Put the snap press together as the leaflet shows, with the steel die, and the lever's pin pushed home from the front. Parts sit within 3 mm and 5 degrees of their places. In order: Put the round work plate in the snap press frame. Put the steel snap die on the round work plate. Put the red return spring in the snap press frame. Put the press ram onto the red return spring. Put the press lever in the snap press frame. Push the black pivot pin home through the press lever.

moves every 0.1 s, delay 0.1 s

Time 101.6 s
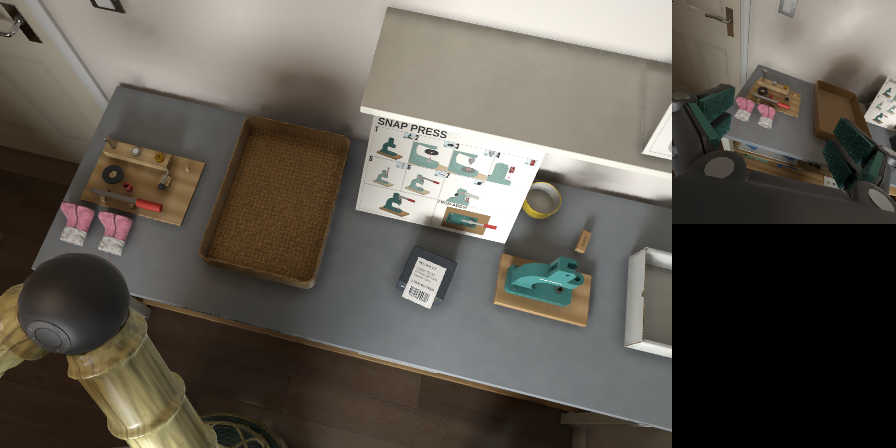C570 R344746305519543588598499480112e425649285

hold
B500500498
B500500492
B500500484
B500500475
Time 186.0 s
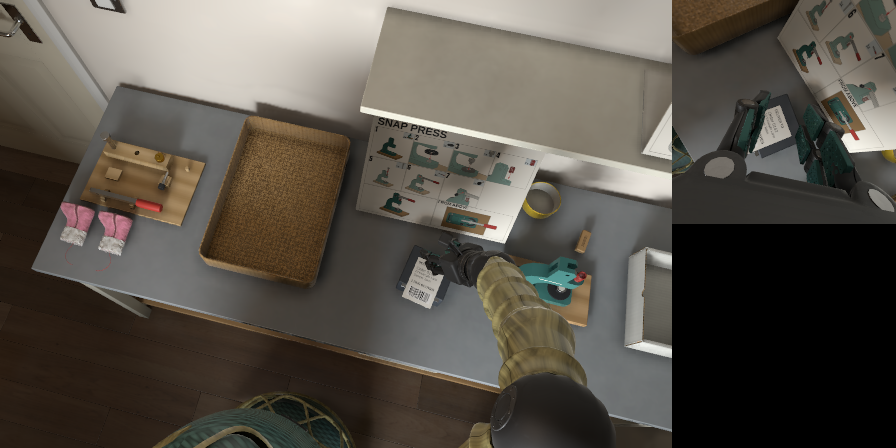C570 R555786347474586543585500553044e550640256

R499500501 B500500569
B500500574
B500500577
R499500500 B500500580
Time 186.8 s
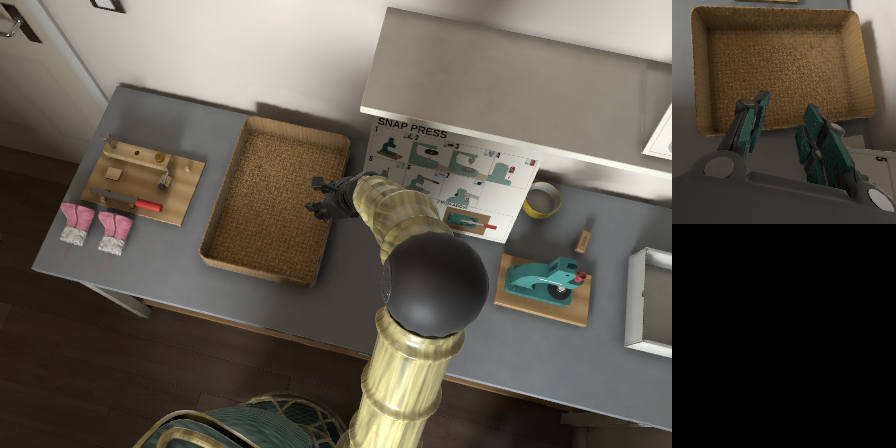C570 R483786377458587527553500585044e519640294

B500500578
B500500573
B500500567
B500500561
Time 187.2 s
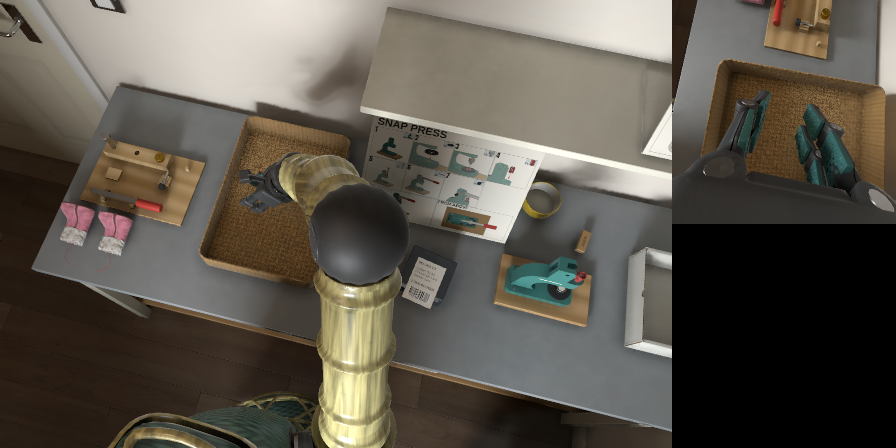C570 R445786380453587517533500594044e499640306

B500500553
B500500545
R501499500 B500500537
B500500528
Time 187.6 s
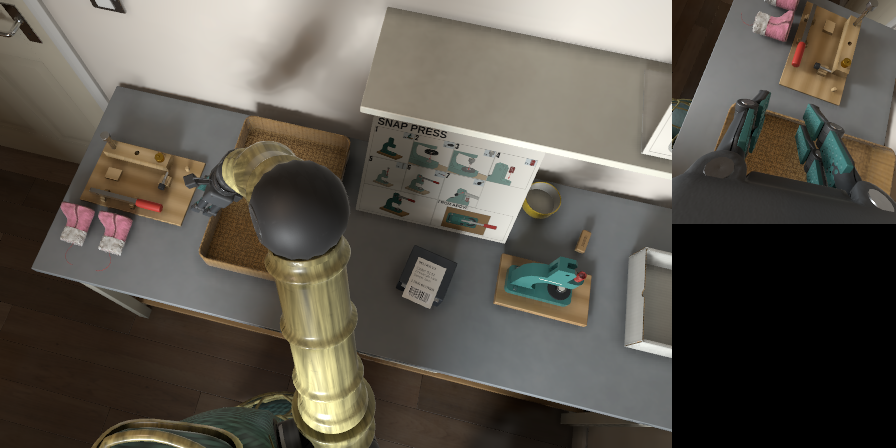C570 R419786376451587509518500598044e485640311

B500500518
R501500500 B500500508
R502500500
hold
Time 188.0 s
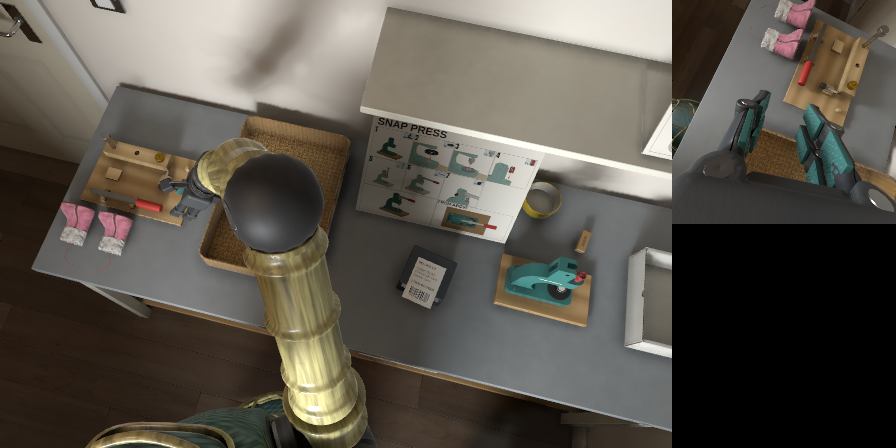C570 R412786374450587507514500599044e482640312

hold
hold
R495500503500501501500
R490501508500503502500
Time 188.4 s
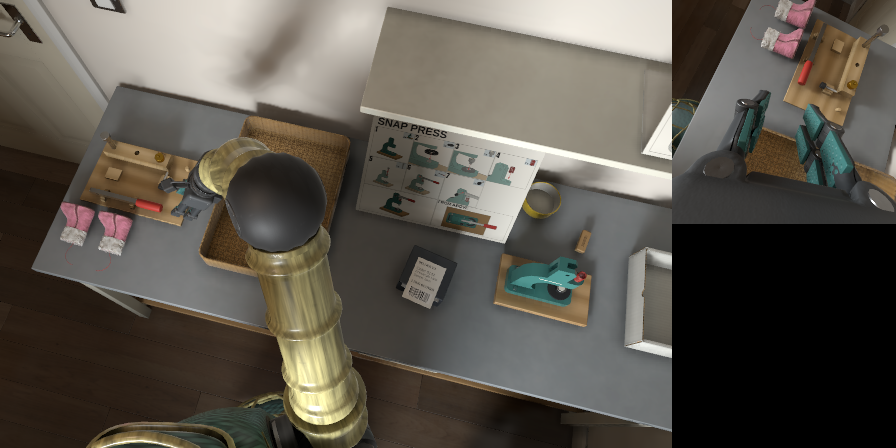C570 R412786375450586507514500599044e483640313

R481503516501506503500
R472504523501508505500
R464505529501510506500
R461506533502512506500
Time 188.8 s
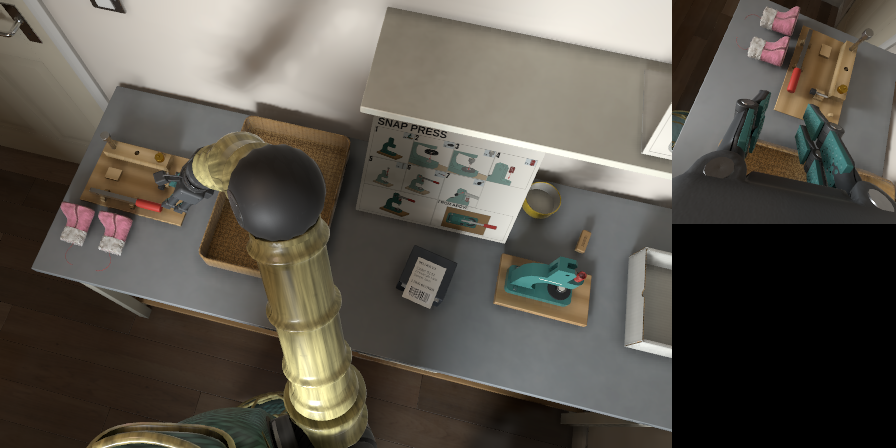C570 R403787383446583513523500597044e482646321

R458506535503513506500
R458505535503513506500
R458505535503512506500
R458505535503512505500
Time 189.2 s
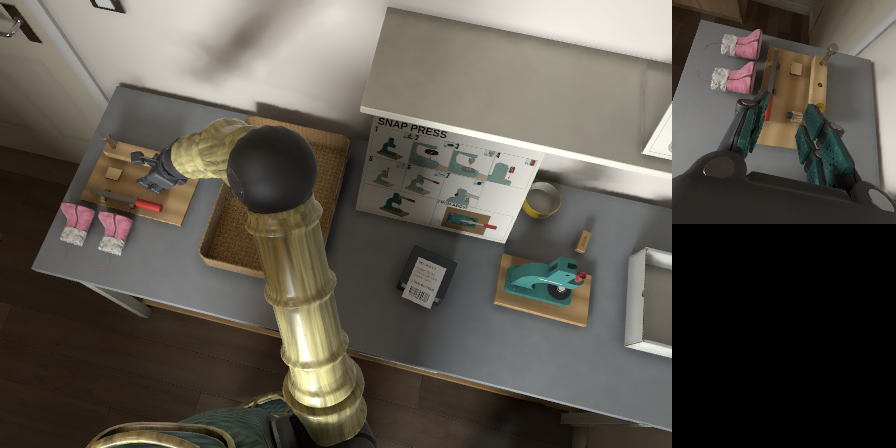C570 R385790398443578525541500591044e479656333

R458507535503513505500
R456508534504513505500
R457508535504513506500
R459508537504512506500e506555543
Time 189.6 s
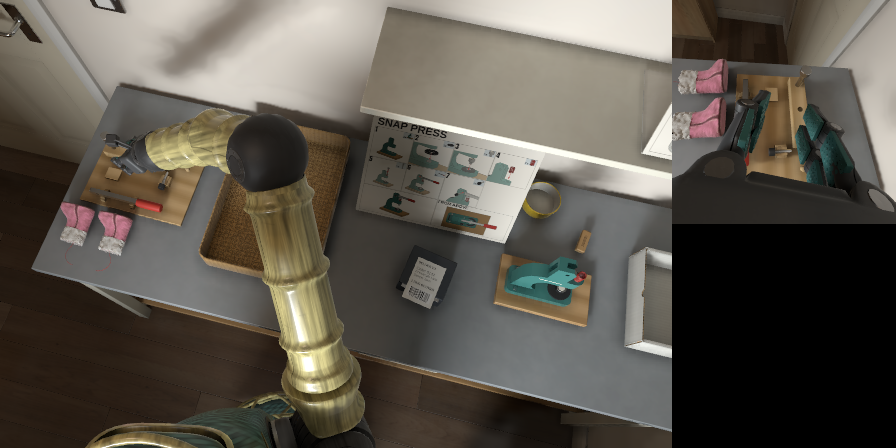C570 R367793412444573539557500582044e478673348

R462508538505512506500e494550533
R463509536505510505500e486547525
R470517530504508504500e487546522
R480524523503506503500e491543520
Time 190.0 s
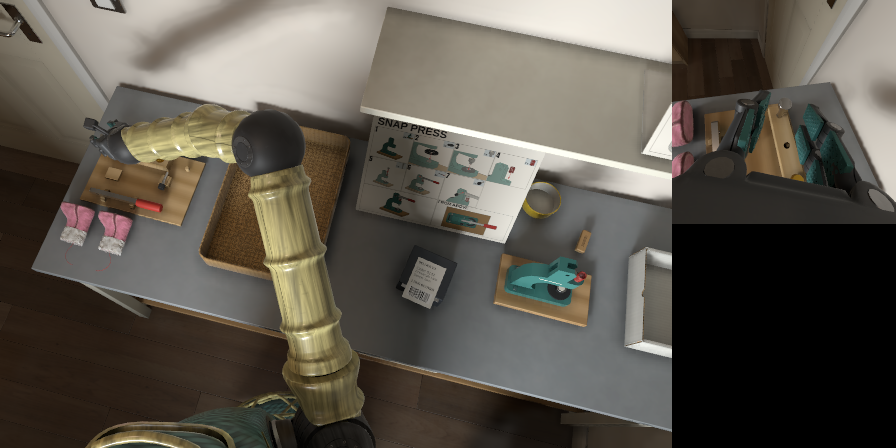C570 R352797428446567551569500572044e471691358

R490522513503503502500e498533516
R495515504e501521510
R498507499501500501500e503512506
Re502505503
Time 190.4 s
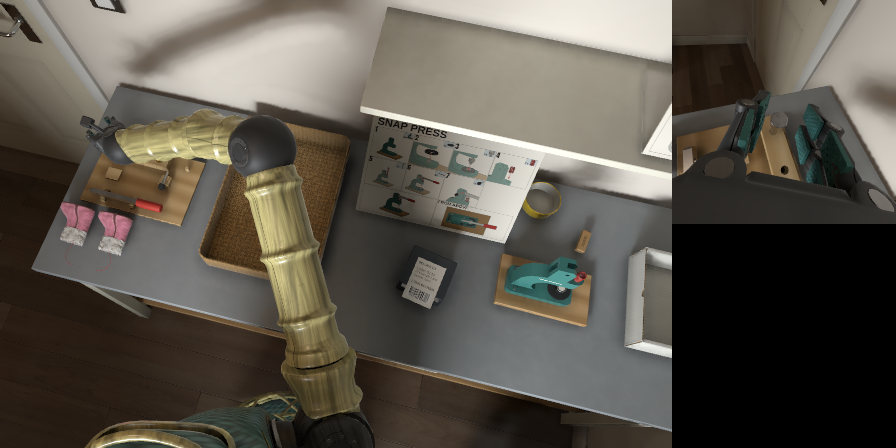C570 R348805433447565555572500569044e470701363

hold
hold
hold
R501500501
R501502501
